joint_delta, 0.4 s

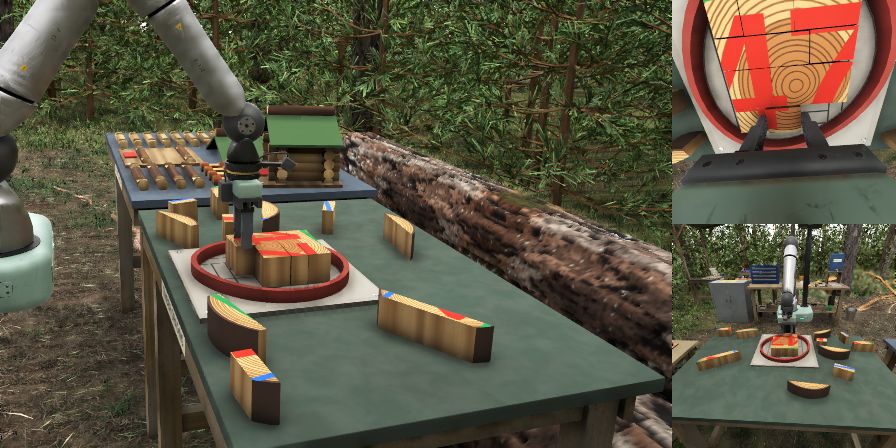R joints -4 28 -6 118 5 35 -5, 485 -5 83, 0 0 -100, 0 -100 0, 48. Torso joints 531. Base. Camera 170 -1289 497, 35 89 -28, 93 -36 4

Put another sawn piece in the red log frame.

R499500500500500501500510
